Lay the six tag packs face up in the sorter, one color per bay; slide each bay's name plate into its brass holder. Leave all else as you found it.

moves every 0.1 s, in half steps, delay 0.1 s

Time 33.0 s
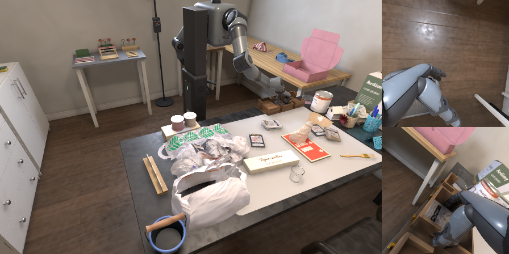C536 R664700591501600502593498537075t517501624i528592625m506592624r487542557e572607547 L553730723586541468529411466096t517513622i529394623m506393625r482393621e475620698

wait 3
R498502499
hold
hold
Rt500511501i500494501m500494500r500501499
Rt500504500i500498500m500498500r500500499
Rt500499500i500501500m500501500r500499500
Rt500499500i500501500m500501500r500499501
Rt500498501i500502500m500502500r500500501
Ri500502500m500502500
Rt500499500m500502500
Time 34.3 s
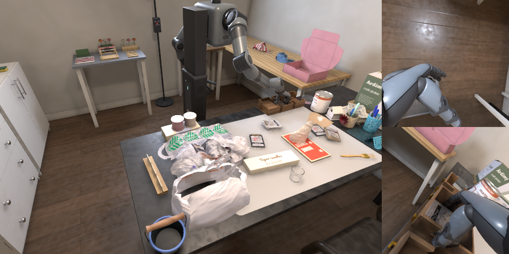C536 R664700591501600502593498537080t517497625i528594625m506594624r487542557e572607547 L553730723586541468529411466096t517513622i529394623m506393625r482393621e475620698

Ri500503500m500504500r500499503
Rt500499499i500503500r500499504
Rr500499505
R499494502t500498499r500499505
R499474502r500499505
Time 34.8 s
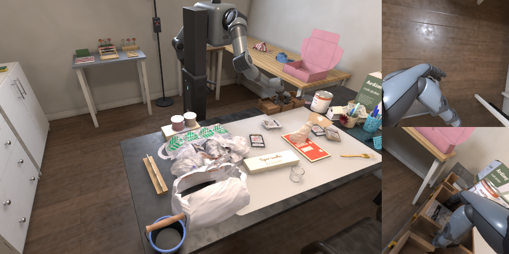C536 R664700591501600502593498537085t517497624i528598625m506598624r487541562e572607547 L553730723586541468529411466096t517513622i529394623m506393625r482393621e475620698

R500450500
R496428492500506497500
R487418480498516496500
R475434464499534492500
R465458447500548487500
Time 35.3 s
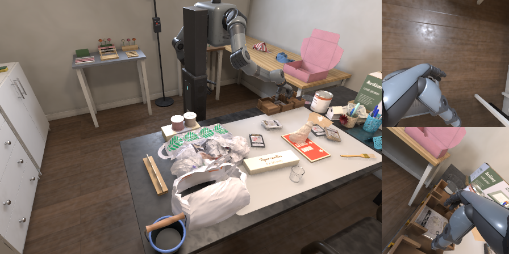C536 R662683588504600501595496529086t516495623i528598625m506599624r487540566e566600542 L553730723586541468529411466096t517513622i529394623m506393625r482393621e475620698

R456476432496558485500
R453484426496564485500e383550590
R451490424497568488500e402546599
R454494424500568490500
R454498424502566494500
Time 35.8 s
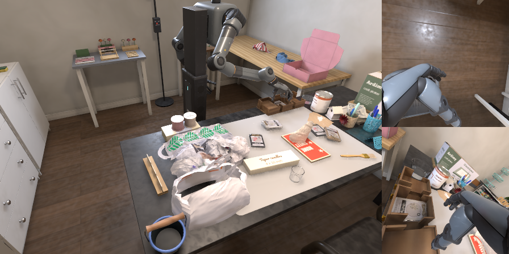C536 R651678569514599494595485473086t516495623i528598625m506599624r487540566e537610561 L553730723586541468529411466096t517513622i529394623m506393625r482393621e475620698

R453502423502566497500r500500501e470518557
R454506421506568499500e488504523
R455508420506568502500e500502503
R457512421508566506500e512504494
R458514422511564508500e520510493
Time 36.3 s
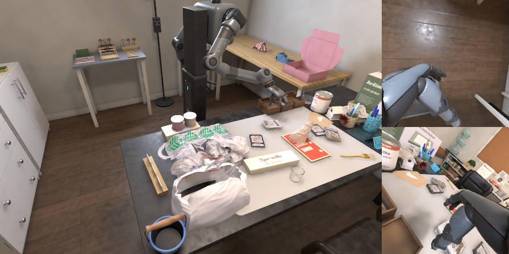C536 R638678547511599492562487422086t516495623i528598625m506599624r487540567e529614573 L553730723586541468529411466096t517513622i529394623m506393625r482393621e475620698

R459514427513562510500e526518499
R463514435510556510500e529524504
R473512453508542509500
R483508470505526506500
R492506487503512502500
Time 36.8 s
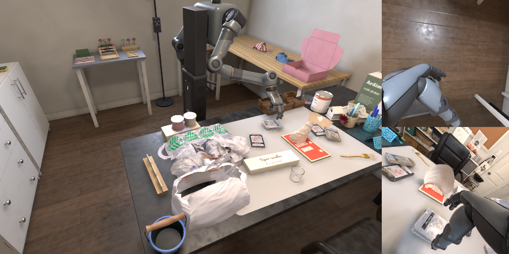C536 R629682531501600499519499402086t516495623i528598625m506599624r487540567e535618573 L553730723586541468529411466096t517513622i529394623m506393625r482393621e475620698

hold
R500500500
hold
R500506500499502502500t500498500i500502500m500502500
R501534498499506504500
R504562498500508507500
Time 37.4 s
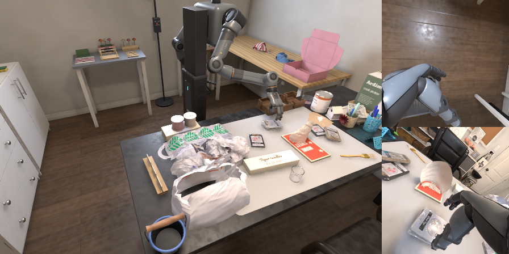C536 R628682530500600500516500401087t516495623i528599625m506599624r487540567e536619573 L553730723586541468529411466096t517513622i529394623m506393625r482393621e475620698

R502566497501506506500 L500500500
R501556498500502503500
R497538500e513504500
R499520502500500500500
R498508499
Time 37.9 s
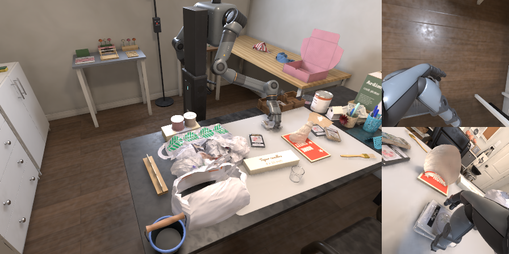C536 R628697529496600501512501401090t516493623i528600625m506600624r487540567e542623574 L553730723586541468529411466096t517513622i529394623m506393625r482393621e475620698

hold
hold
R500500500t500503500i500497500m500497500
Rt500506500i499492500m500491500
Ri499494500m500495500
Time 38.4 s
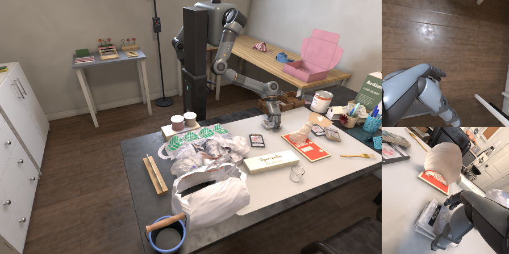C536 R628698529496600501511501401087t516495624i528598625m506599624r487540567e543623574 L553730723586541468529411466096t517513622i529394623m506393625r482393621e475620698

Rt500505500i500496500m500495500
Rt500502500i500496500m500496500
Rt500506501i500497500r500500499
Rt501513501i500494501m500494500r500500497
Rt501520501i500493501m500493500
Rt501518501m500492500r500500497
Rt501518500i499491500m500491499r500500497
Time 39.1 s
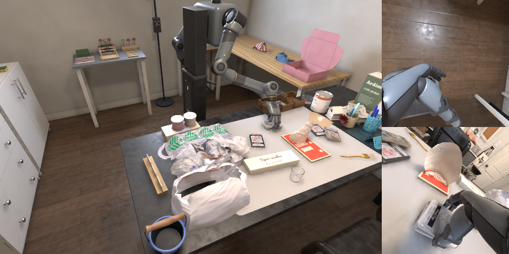C536 R628698529496600501511501401075t517501624i528592625m506593625r487540565e543623574 L553730723586541468529411466096t517513622i529394623m506393625r482393621e475620698

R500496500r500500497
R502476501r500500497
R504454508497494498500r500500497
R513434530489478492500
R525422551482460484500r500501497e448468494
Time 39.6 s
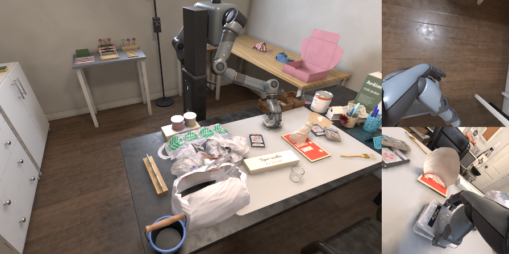C536 R629693530496600500513500401075t517501624i528592625m506592624r487540560e541622574 L553730723586541468529411465096t517513622i529394623m506393625r482393621e475620698

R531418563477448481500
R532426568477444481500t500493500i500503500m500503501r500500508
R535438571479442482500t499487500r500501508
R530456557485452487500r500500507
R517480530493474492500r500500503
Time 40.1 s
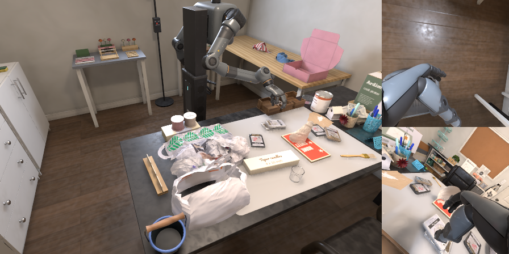C536 R637673545517597482553476419063t517508624i527588625m506588625r487540564e527613573 L552730723586541468529411466096t517513622i529394623m506393625r482393621e475620698

hold
hold
R497510488508510506500t500498500i500503500m500503500
R495522474515524513500t500492500i501508500m500508500
R492534457523538519500i501508500m500508500
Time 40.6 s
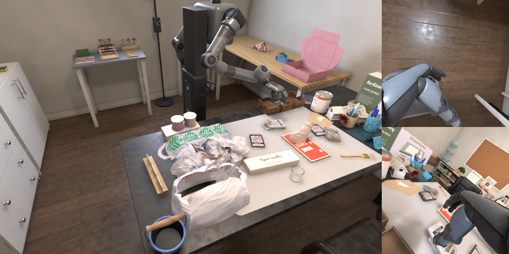C536 R639671548520596483559474424071t516503624i528590625m506590625r487540567e526612571 L553730723586541468529411466096t517513622i529394623m506393625r482393621e475620698

R489546444528548523500e555536496
R484554441524554518500e558538503
R483554443514556511500e553536512
R485540457505544506500m500501500
R490524473500528503500
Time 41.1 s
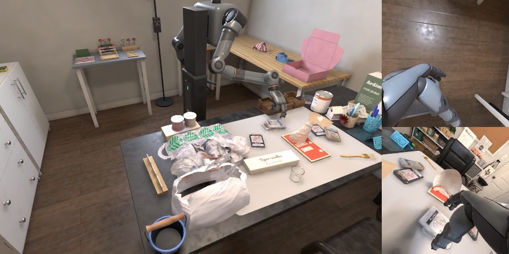C536 R635684535501600500523500403086t516495624i528598625m506598625r487540567e540621572 L553730723586541468529411465096t517513622i529394623m506393625r482393621e475620698

R493512485499514502500
hold
hold
hold
R504524498500500503500t500498500i500502500m500502500
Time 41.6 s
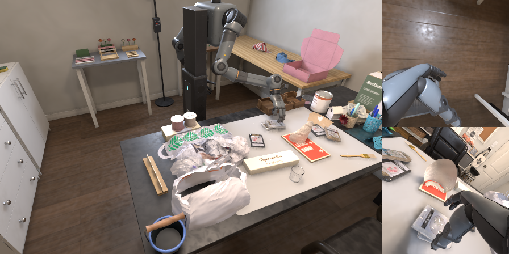C536 R633687531499600500510500400086t516495624i528598625m506599625r487540567e543623574 L553730723586541468529411466096t517513622i529394623m506393625r482393621e475620698

R505546496501500506500
R505548496
R501538498
R500526500500500500500
R497516500
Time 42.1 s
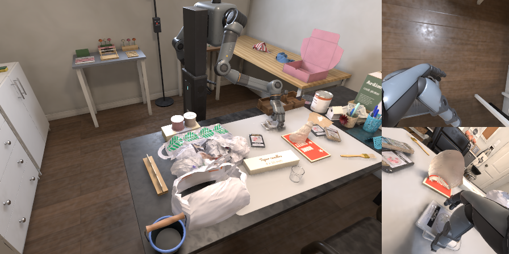C536 R634698530497600501510501400090t516493624i528600625m506600625r487540567e548625574 L553730723586541468529411466096t517513622i529394623m506393625r482393621e475620698

hold
hold
hold
Rt501505500i500495500m500495500
Rt501510500i499490500m500490500
Rt500503501i500499500m500499500r500500499
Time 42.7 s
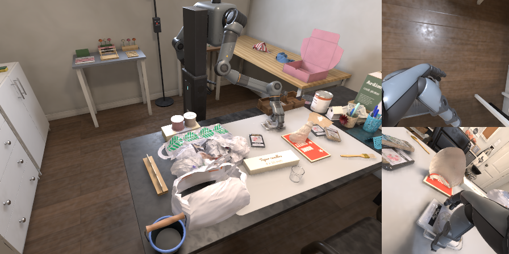C536 R634699530497600501510501400088t516495624i528599625m506600625r487540567e548625575 L553730723586541468529411466096t517513622i529394623m506393625r482393621e475620698

Rt500509501i500497501m500496500r500500497
Rt500515501i500495501m500495500
Rt501517501i499492501m500492500r500500497
Rt500513500r500500497
Rr500500497
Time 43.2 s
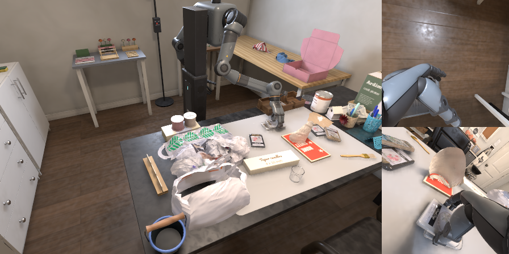C536 R634699530497600501510501400075t517503625i528594625m506595625r487540564e548625575 L553730723586541468529411466096t517513622i529394623m506393625r482393621e475620698

Rr500500497
Rt501513500i500492500m500492499r500500497
R502486501
R502464504500498500500t501514500r500501497
R507444518494486495500e471484489
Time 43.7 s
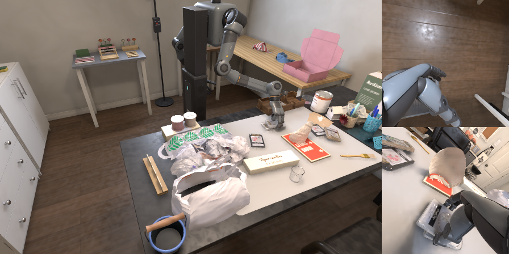C536 R634698531497600501510501400075t516502624i528593625m506594625r487540559e548625575 L553730723586541468529411466096t517513622i529394623m506393625r482393621e475620698

R516426539487468488500
R523418557480452483500m500493500r500501499
R526420566479446482500
R529430569479442482500
R531440570482440484500e457454474
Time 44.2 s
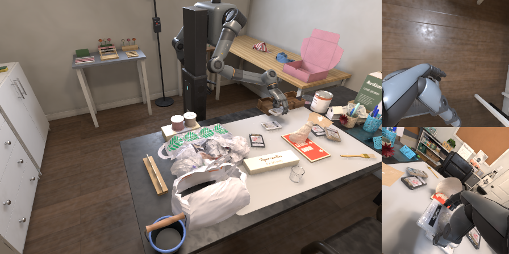C536 R639678541510599488539485409075t516502624i528593625m506594624r487542557e535618572 L552730723586541468529411466096t517513622i529394623m506393625r482393621e475620698

R532456571484438488500e472454464
R534470572486436495500e488460459
R534486572490436500500e507464450
R535498573491436506500e524466441
R538510573494436511500e547464430
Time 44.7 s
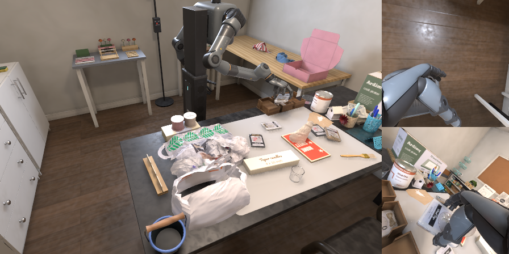C536 R648667560527595484580469448075t516502624i528593625m506594624r487542557e530608563 L553730723586541468529411466096t517513622i529394623m506393625r482393621e475620698

R539520569498436516500e570460422
R540532567500438520500e598452418
R540540564501440526500e625446421
R539542561501442528500e644438433
R537542557503446530500
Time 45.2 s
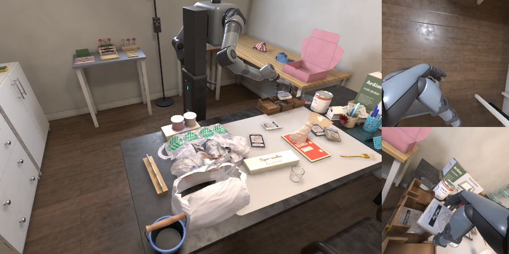C536 R658673580518598495598482503075t516502624i528593625m506594624r487542557e552596543 L552730723586541468529411466096t517513622i529394623m506393625r482393621e475620698

R531534543502456524500
R523522527501472516500
R513510512500484510500t502515501r500501499
R505502504
hold
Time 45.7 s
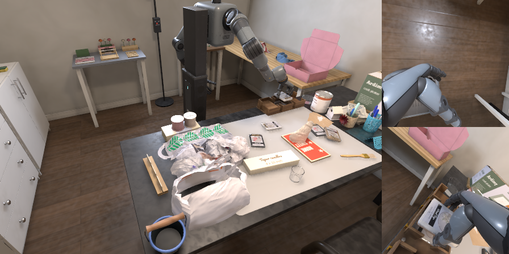C536 R664682591500600500593500537075t516502624i528593625m506594624r487542557e581584537 L553730723586541468530411466096t517513622i529394623m506393625r482393621e475620698

hold
hold
R498504499504500498500
R497510498
R497518498
